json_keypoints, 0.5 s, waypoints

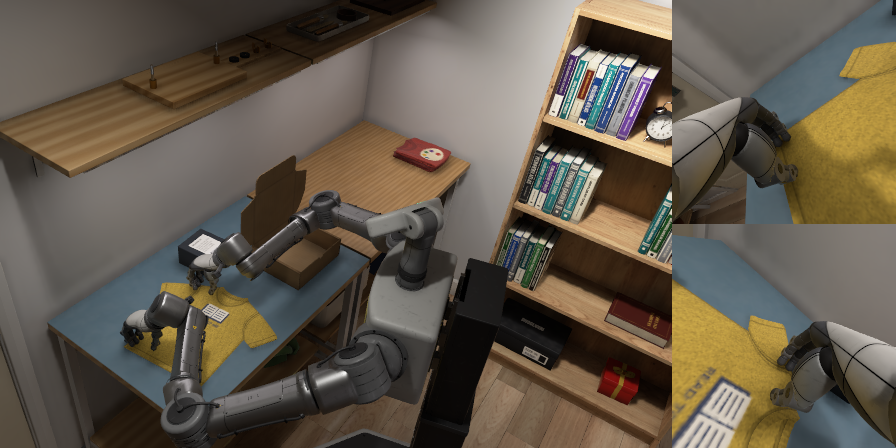R 687 -163 811, 0 0 -100, 99 -16 0, 37, tips 14 24 134, 25 77 135, 6 77 135, -11 78 131. L 729 95 811, 0 0 -100, -99 16 0, 38, tips 14 -23 134, 25 -78 135, 6 -77 135, -11 -78 131. Base. Camera -13 1072 2161, 19 -78 -60, -95 -31 10
{"right": {"points": [687.2, -162.8, 930.9, 659.0, -158.3, 810.9, 715.4, -167.4, 810.9], "thumb": [14.2, 23.8, 133.8], "index": [24.6, 77.1, 135.4], "middle": [6.2, 77.3, 135.0], "ring": [-11.0, 78.4, 131.3]}, "left": {"points": [728.8, 95.1, 931.3, 700.3, 99.8, 811.3, 757.3, 90.4, 811.3], "thumb": [14.1, -23.5, 134.1], "index": [24.6, -77.5, 135.3], "middle": [6.1, -77.3, 135.3], "ring": [-11.0, -77.8, 131.2]}, "base": [0.0, 0.0, 0.000]}

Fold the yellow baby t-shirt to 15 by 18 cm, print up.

{"right": {"points": [687.2, -162.8, 919.0, 658.9, -158.0, 799.1, 715.2, -167.6, 799.0], "thumb": [13.9, 24.3, 133.9], "index": [24.6, 77.2, 135.3], "middle": [6.2, 77.1, 135.0], "ring": [-11.0, 78.3, 131.3]}, "left": {"points": [729.3, 94.4, 919.0, 700.8, 99.2, 799.0, 757.9, 89.9, 799.0], "thumb": [14.1, -23.5, 134.4], "index": [24.5, -77.6, 135.3], "middle": [6.2, -77.1, 135.3], "ring": [-11.0, -78.5, 131.2]}}
